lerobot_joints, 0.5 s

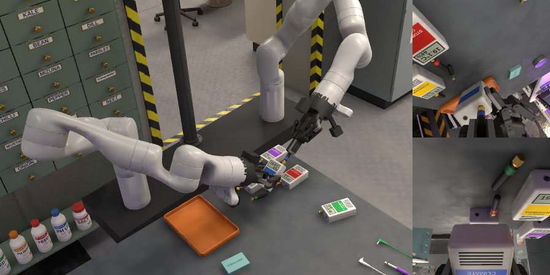R joints -50 55 -75 103 -2 44 82, 487 -138 97, 0 82 -58, -100 0 0, 44. L joints -14 36 -46 96 -39 41 -51, 499 -42 146, 0 -82 -58, 83 -32 46, 8. Camera 1182 -837 971, -65 47 -60, 65 76 -10
{"right_j1.pos": -49.7, "right_j2.pos": 54.8, "right_j3.pos": -75.1, "right_j4.pos": 103.5, "right_j5.pos": -2.1, "right_j6.pos": 43.9, "right_j7.pos": 82.0, "right_grip.pos": 52, "left_j1.pos": -14.1, "left_j2.pos": 35.7, "left_j3.pos": -46.3, "left_j4.pos": 95.8, "left_j5.pos": -39.4, "left_j6.pos": 41.1, "left_j7.pos": -50.9, "left_grip.pos": 9}

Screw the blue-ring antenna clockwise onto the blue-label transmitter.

{"right_j1.pos": -49.8, "right_j2.pos": 55.0, "right_j3.pos": -75.2, "right_j4.pos": 103.4, "right_j5.pos": -2.1, "right_j6.pos": 44.1, "right_j7.pos": 82.2, "right_grip.pos": 40, "left_j1.pos": -19.3, "left_j2.pos": 40.0, "left_j3.pos": -56.3, "left_j4.pos": 96.2, "left_j5.pos": -29.5, "left_j6.pos": 36.8, "left_j7.pos": -22.4, "left_grip.pos": 0}
